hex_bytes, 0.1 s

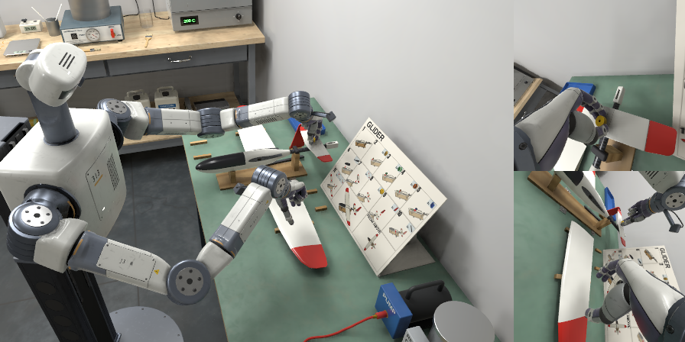R 103 881 922, 33 94 -9, 24 1 97, 64, tips 15 7 125, 23 86 125, 6 86 125, -10 40 66, -21 39 60. L 197 866 1282, 2 100 3, -47 4 -88, 15, tips 15 -32 124, 23 -61 125, 6 -62 125, -10 -43 56, -22 -42 51. Base. Camera 1000, 0 62 78, 100 1 0

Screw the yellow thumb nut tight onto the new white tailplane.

800800800800800800561800800800800800800800800800800800800800800800800800800807800A5AFFE8097DF7F980380C7F9800800800800800800800800800800800800
